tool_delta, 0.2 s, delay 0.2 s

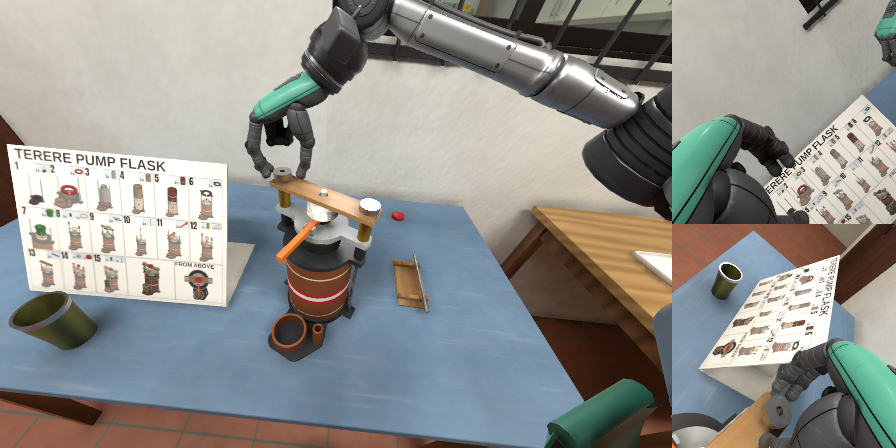R -71 169 331, 1 100 0, -99 1 10, 38, tips 15 20 125, 24 73 126, 6 74 126, -10 40 66, -21 40 59. L -456 0 100, 10 94 34, -28 35 -89, 40, tips 15 -19 124, 24 -74 126, 6 -74 125, -10 -41 66, -21 -39 60. Base. Head -19 27. Camera 470, 5 64 77, 100 -7 0

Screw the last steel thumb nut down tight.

R499502502500500407500t500499500i500500500m500500500r500500500l500499501 L500501501t500500500i500500500m500500500r500500500l500500500 B500500500
